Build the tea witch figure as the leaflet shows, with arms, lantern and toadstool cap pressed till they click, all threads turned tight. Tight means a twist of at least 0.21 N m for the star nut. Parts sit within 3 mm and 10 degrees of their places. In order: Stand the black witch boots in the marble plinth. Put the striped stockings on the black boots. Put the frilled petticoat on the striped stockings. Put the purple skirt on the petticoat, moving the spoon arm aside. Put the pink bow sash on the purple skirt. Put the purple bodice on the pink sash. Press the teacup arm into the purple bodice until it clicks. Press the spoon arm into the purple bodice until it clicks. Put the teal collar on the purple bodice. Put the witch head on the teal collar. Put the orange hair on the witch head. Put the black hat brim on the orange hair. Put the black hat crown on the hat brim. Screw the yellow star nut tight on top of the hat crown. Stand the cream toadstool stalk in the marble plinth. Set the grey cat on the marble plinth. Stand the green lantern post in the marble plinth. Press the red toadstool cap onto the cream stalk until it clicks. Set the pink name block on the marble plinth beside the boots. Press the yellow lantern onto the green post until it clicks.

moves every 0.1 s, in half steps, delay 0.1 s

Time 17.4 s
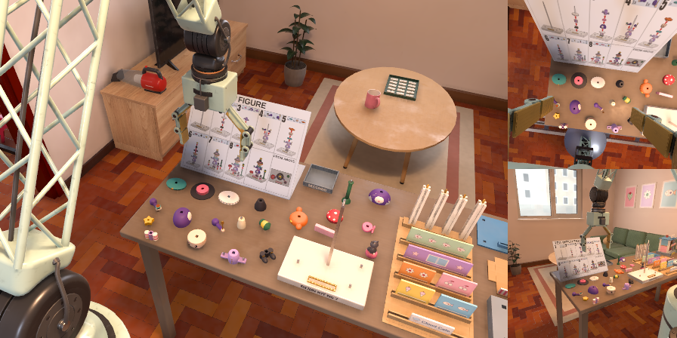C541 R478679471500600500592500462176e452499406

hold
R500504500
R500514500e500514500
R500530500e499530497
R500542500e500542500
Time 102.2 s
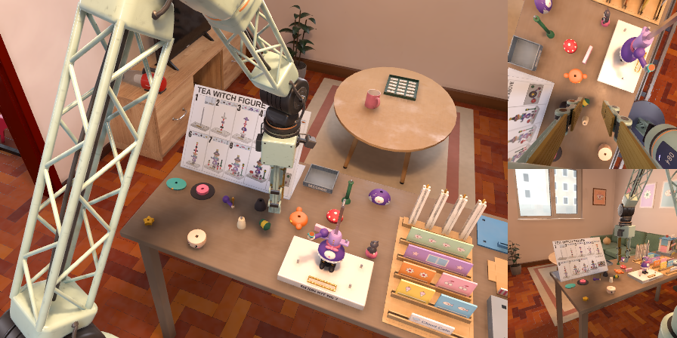C541 R521700446501600498478498402050e471527386

R427536567505528503500
R426536568505528503500
R426534568503530502500
R425534567502528504500
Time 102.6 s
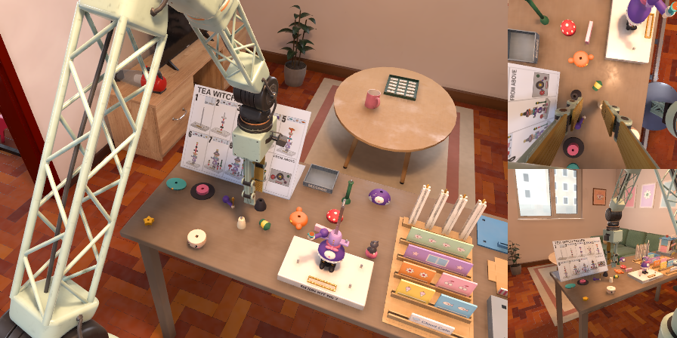C541 R508707459502600499460499408050e466531397

R428534565504526505500
R433532561505526503500
R448526546503520502500
R465518533503514502500
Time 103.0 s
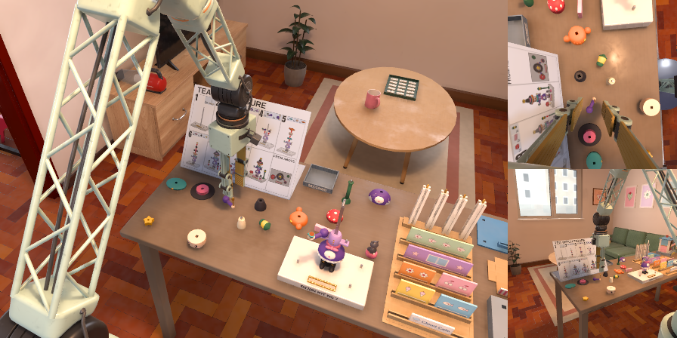C541 R490715474501600498440500420050e460536409

R484508516
R494502506
hold
hold
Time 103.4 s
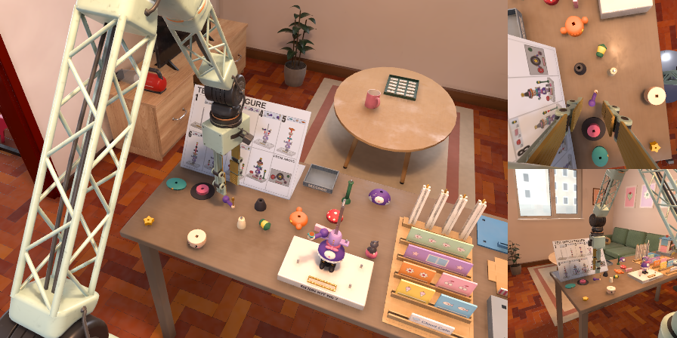C541 R487716477501600499437500423050e458537413

R501524498
R501548498
R502562501
R500556500
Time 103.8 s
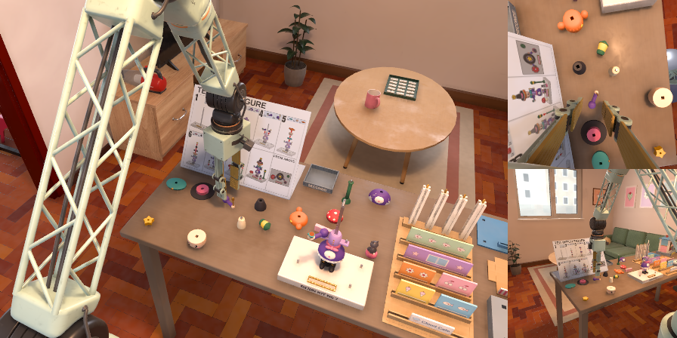C541 R487721477500600500437500422050e460540416

R500546500
R498534499
R498516499
hold
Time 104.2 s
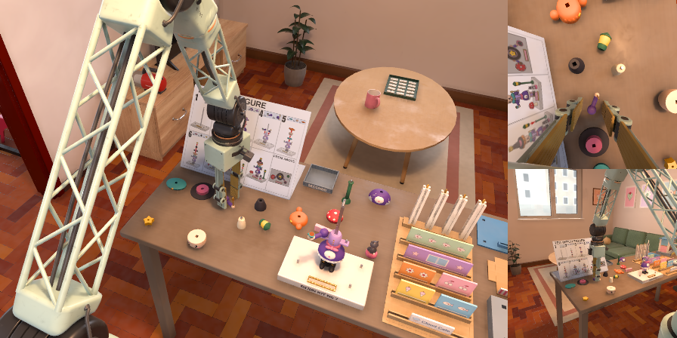C541 R487732477500600499437500422050e463546422

hold
R500500500500500500467
hold
hold
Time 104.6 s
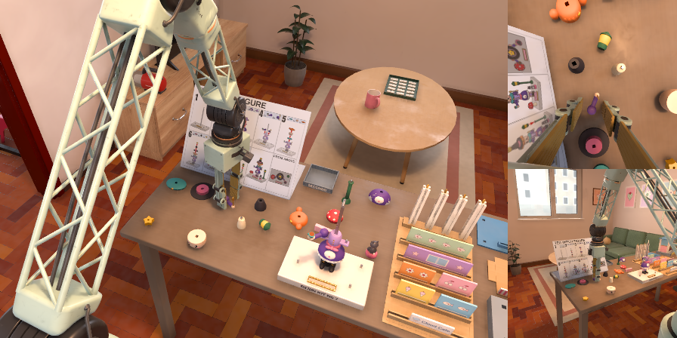C541 R487732477500600500437500422045e463546422

hold
hold
hold
R503496499
R511476493500502500500
